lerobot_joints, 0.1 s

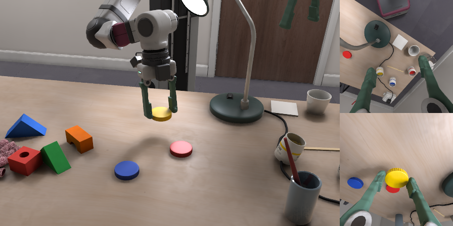R joints 5 49 118 48 -102 32, 397 -416 69, 20 -3 -98, 17 98 1, 52. L joints 97 -5 22 -160 110 -149, 521 -77 274, 0 0 -100, 0 100 0, 100. Torso joints 682. Camera 1047 -880 533, -68 52 -51, 60 80 2
{"right_j1.pos": 5.0, "right_j2.pos": 48.9, "right_j3.pos": 118.0, "right_j4.pos": 48.0, "right_j5.pos": -102.2, "right_j6.pos": 32.1, "right_grip.pos": 52, "left_j1.pos": 97.4, "left_j2.pos": -5.4, "left_j3.pos": 21.6, "left_j4.pos": -160.1, "left_j5.pos": 110.4, "left_j6.pos": -148.9, "left_grip.pos": 100, "t1.pos": 681.7}

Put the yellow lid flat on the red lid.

{"right_j1.pos": 16.7, "right_j2.pos": 42.1, "right_j3.pos": 104.8, "right_j4.pos": 41.6, "right_j5.pos": -105.3, "right_j6.pos": 24.3, "right_grip.pos": 42, "left_j1.pos": 97.1, "left_j2.pos": -5.4, "left_j3.pos": 22.3, "left_j4.pos": -160.1, "left_j5.pos": 110.8, "left_j6.pos": -148.8, "left_grip.pos": 100, "t1.pos": 681.7}
